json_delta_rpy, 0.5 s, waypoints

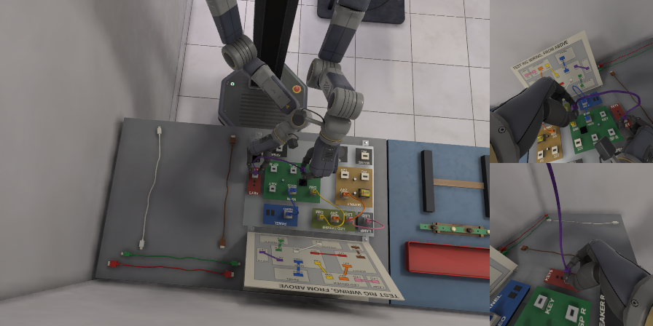R 553 -24 67, 68 -7 -73, -1 -100 8, 3, tips 16 34 124, 17 58 126, 6 45 63, -10 43 56, -22 42 51. L 582 110 266, 2 -25 -97, -100 -8 0, 2, tips 15 -35 124, 16 -60 125, 7 -45 63, -10 -43 56, -22 -42 51. Base. Camera 811 -47 1206, -24 -1 -97, -9 100 1

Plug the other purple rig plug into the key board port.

{"right": {"position": {"x": 0.6, "y": -1.0, "z": -8.2}, "rotation": {"roll": 0.0, "pitch": 0.1, "yaw": 0.0}, "grip": 0.00, "thumb": {"thumb_x": 0.9, "thumb_y": 9.3, "thumb_z": -2.9}, "index": {"index_x": 0.4, "index_y": -9.2, "index_z": -3.2}, "middle": {"middle_x": 0.0, "middle_y": 0.0, "middle_z": -0.1}, "ring": {"ring_x": -0.1, "ring_y": 0.2, "ring_z": -0.1}, "little": {"little_x": 0.7, "little_y": 0.2, "little_z": 0.7}}, "left": {"position": {"x": 0.0, "y": 0.5, "z": -0.2}, "rotation": {"roll": 0.0, "pitch": 0.0, "yaw": 0.5}, "grip": 0.00, "thumb": {"thumb_x": 0.4, "thumb_y": -8.7, "thumb_z": -2.6}, "index": {"index_x": 1.2, "index_y": 8.7, "index_z": -2.7}, "middle": {"middle_x": -0.1, "middle_y": 0.0, "middle_z": -0.1}, "ring": {"ring_x": -0.1, "ring_y": -0.1, "ring_z": 0.7}, "little": {"little_x": 0.3, "little_y": 0.7, "little_z": 0.4}}, "base": {"forward": -0.2, "left": -0.3, "turn_left": 0.0}}
